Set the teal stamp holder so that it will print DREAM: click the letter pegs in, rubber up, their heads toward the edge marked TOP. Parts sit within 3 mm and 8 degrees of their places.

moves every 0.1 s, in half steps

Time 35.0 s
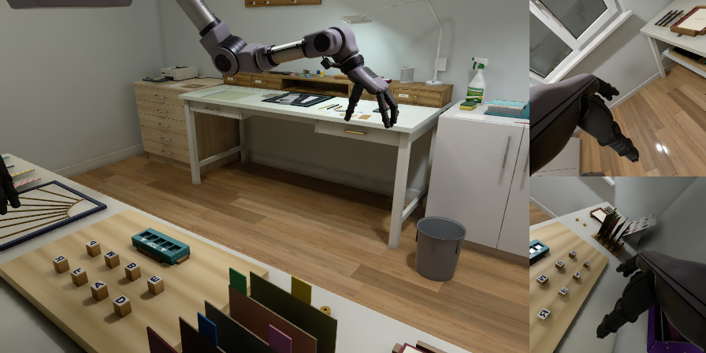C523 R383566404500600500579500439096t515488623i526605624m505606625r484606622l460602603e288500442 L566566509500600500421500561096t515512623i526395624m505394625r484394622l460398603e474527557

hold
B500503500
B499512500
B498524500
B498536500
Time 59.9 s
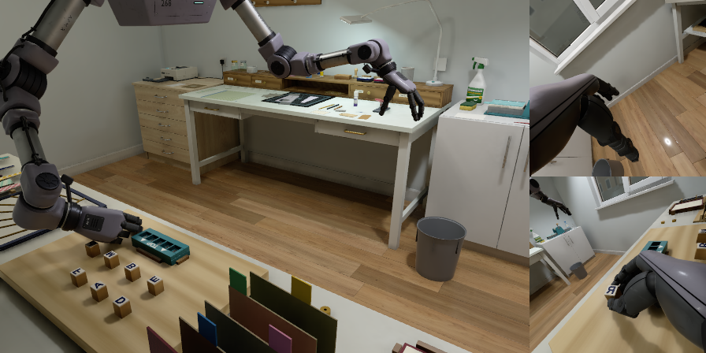C523 R413619470527562574594500466019t515529624i522562626m505563625r488543556l472540551e354532490 L607579571500600500421500561096t515512623i526395624m505394625r484394622l460398603e515540618

hold
Ri500501500m500501500
Rt500499500i500501500m500501500
Rt500498500i500502500m500502500
Rt500494500i501506500m500506500r500499501l500499501
Rt500493500i501509500m500508500r500498505l500499504
Rt500496500i501507500m500508500r500499505l501498505
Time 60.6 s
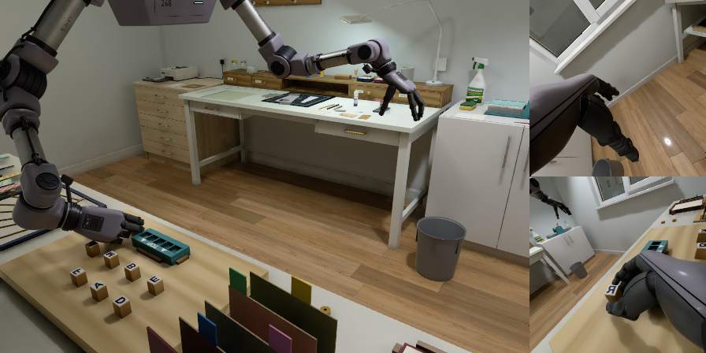C523 R412619470526562574594500466033t515522624i523571626m505569625r488541559l473539554e354532490 L607579571500600500421500561096t515512623i526395624m505394625r484394622l460398603e515540618

Rm500506501r500499505l500498505
Rm500504501r500499505l500499504 L500500500
Rm500504501l500500503
R500496494r500499503
R498490488m500503500
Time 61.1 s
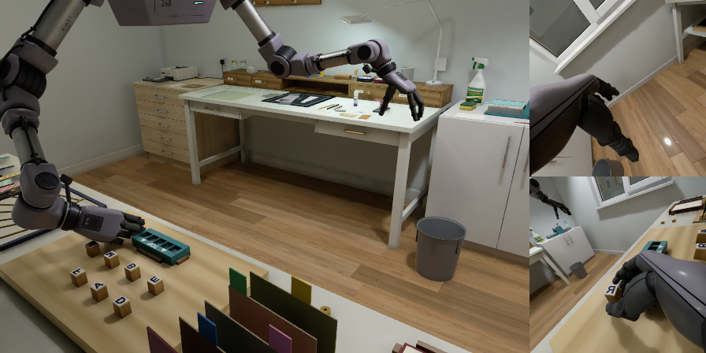C523 R412618470527562574594500466037t515521624i523573626m505574626r489540566l473538559e353532490 L607579571500600500421500561096t515512623i526395624m505394625r484394622l460398603e515540618

R494482480i500499500
R490476472m500499500
R486474468m500498500
R488476470
R492480476m500498500
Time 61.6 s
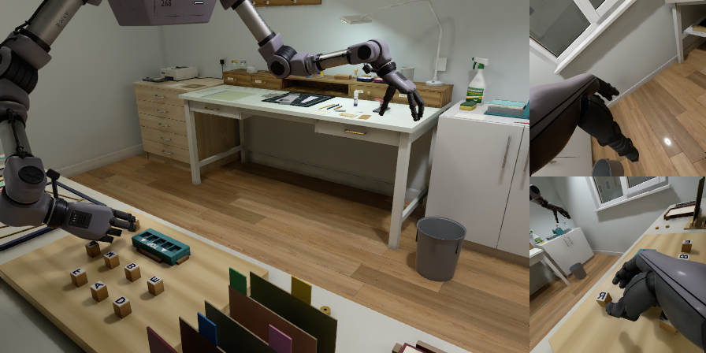C523 R410612462526562574594500466036t515521624i523572626m505573626r489540566l473538559e352527485 L607579571500600500421500561096t515512623i526395624m505394625r484394622l460398603e515540618

R494486484
R498494492
hold
R500500500
hold
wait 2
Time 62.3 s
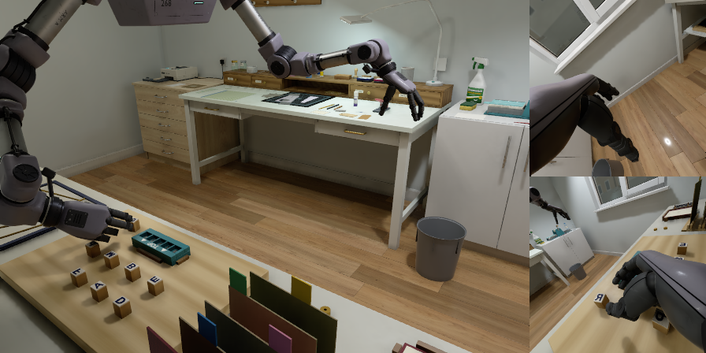C523 R409611460526562574594500466036t515521624i523572626m505572626r489540566l473538559e352526484 L607579571500600500421500561096t515512623i526395624m505394625r484394622l460398603e515540618

R500492502488500504500t500501500i500498500m500499500
R502484508472500510500i500499500
R504482522454500518500
R510488536444502522500
R512492536454502518500
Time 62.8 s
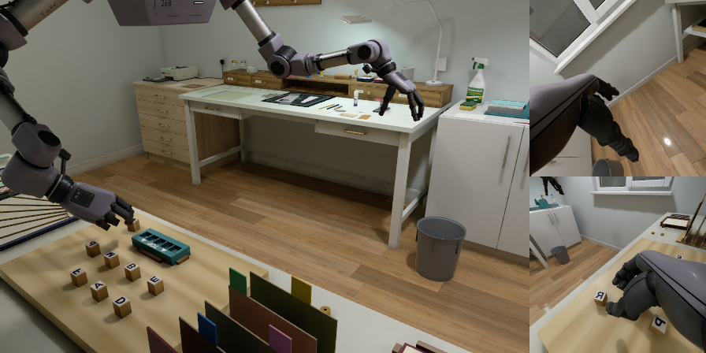C523 R410609464517584551594501466034t515522624i523571626m505571626r489540566l473538559e337511484 L607579571500600500421500561096t515512623i526395624m505394625r484394622l460398603e515540618

R514494530464500512500
R512498522468500510500
R510500522468502508500
R510502524466502510500
R510506526462500514500
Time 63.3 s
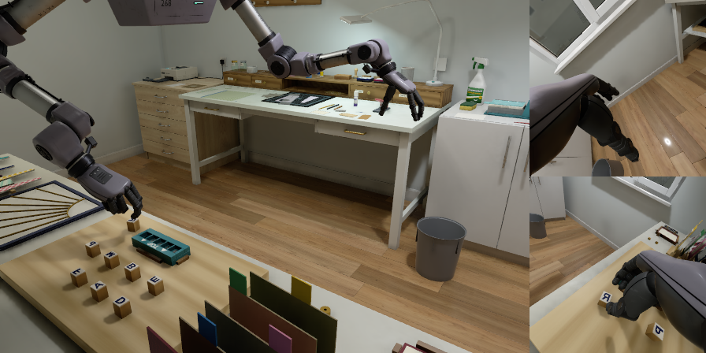C523 R412608470508597522594500465034t515522624i523571626m505571626r489540566l473538559e330513501 L607579571500600500421500561096t515512623i526395624m505394625r484394622l460398603e515540618

R508508522464502514500
R504510514470502510500
R502510504482500506500
R500506500492500504500
R500502498498500502500
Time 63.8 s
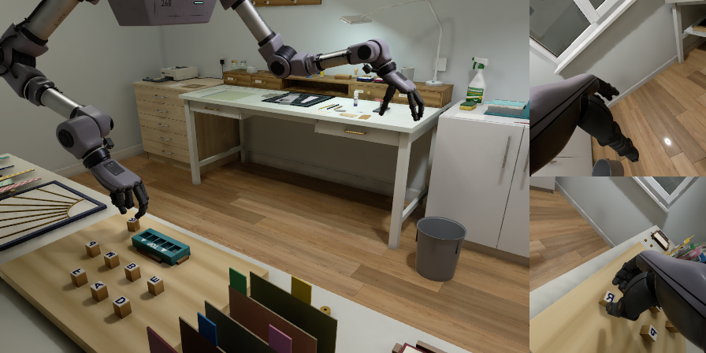C523 R413610472500600500593500465034t515522624i523571626m505571626r489540566l473538559e333523521 L607579571500600500421500561096t515512623i526395624m505394625r484394622l460398603e515540618

R498500498
hold
R500504500
R500514502
R500522502500498500500t500502500i500498500m500498500
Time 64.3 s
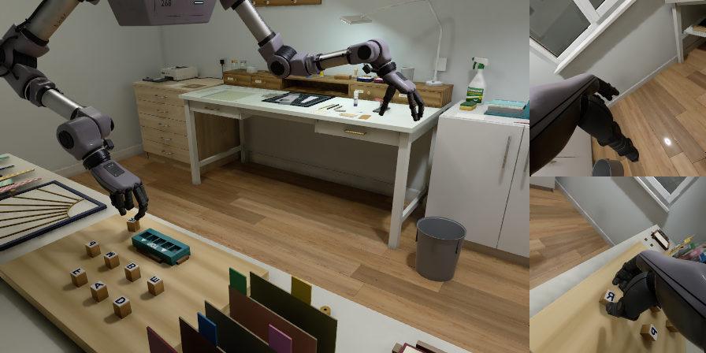C523 R413612472500600500594500465034t515522624i523571626m505571626r489540566l473538559e333524522 L607579571500600500421500561096t515512623i526395624m505394625r484394622l460398603e515540618

R500524500t500504499i500497499m500498499
R500522500t500501500i500498500m500499500
R500516500t500503500i500496500m500496500
R500510500t500503500i500496500m500496500
Rt500504500i499494500m500495500
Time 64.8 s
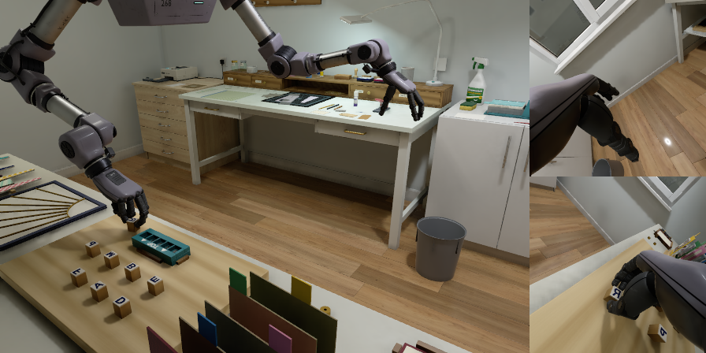C523 R413617472500600500594500466026t515526624i522566625m505567625r489540566l473538559e336527523 L607579571500600500421500561096t515512623i526395624m505394625r484394622l460398603e515540618

Rt500504500i499494500m500495500
Rt500503500i500495500m500495500
Rt500499500i500499500m500495500
R500492500t500502499i500498499m500499499
R500474500t501507499i500496499m500498499r500500499l500500499
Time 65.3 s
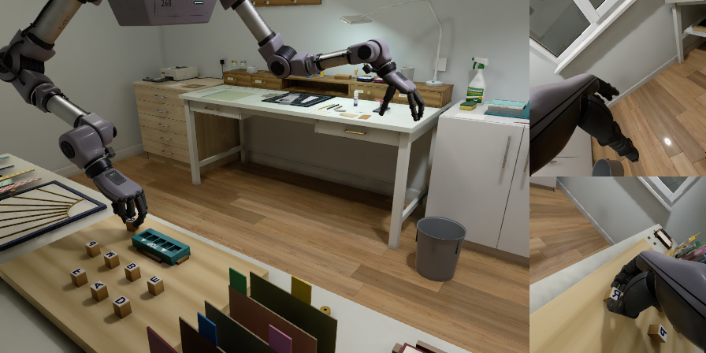C523 R413616472500600500594500466020t515527624i522562626m505562626r489540566l473538559e336527523 L607579571500600500421500561096t515512623i526395624m505394625r484394622l460398603e515540618

R502460498500510500500t501513497i500494498m500497498r500500497l500500497
R504456492504534502500t501513497m500496498
R510460488506558502500i499492498m500495498r500500497
R516468480506572500500r500500497l500500498
R522476472506578500500l500500498
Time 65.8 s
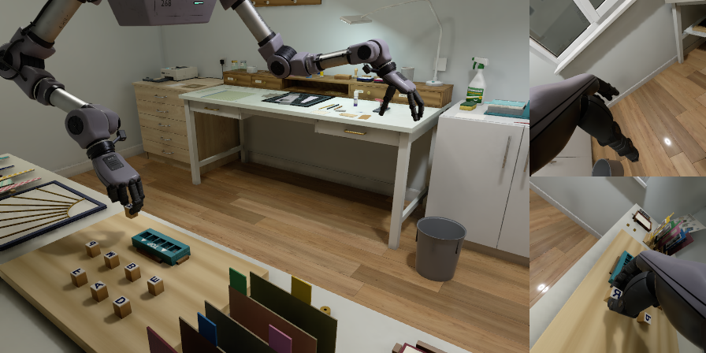C523 R415605470500600504575503434018t515529624i522561626m505562625r489540562l473538556e336527528 L607579571500600500421500561096t515512623i526395624m505394625r484394622l460398603e515540618

R526484466506580500500r500500497l500500498
R528490466506578498500r500501497l500501498
R526494466506580498500
R526498464506580498500r500501498l500501498
R526502466504578496500
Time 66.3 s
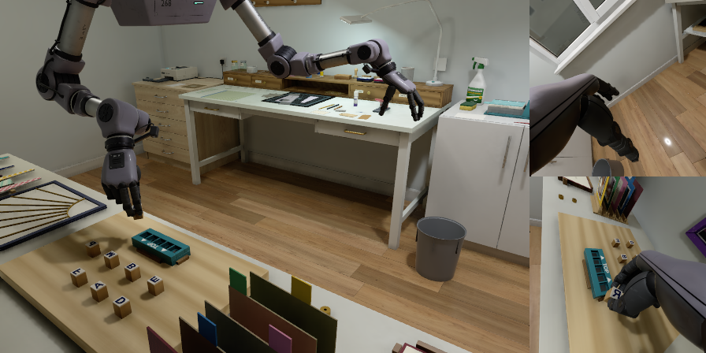C523 R422603461507599508510507401018t515529624i522561626m505562625r488541558l473539553e356542535 L607579571500600500421500561096t515512623i526395624m505394625r484394622l460398603e515540618

R526502466504578496500r500501498l500501498
R526504468504576496500
R526504470504570496500
R520506478502558496500
R514506484502540498500
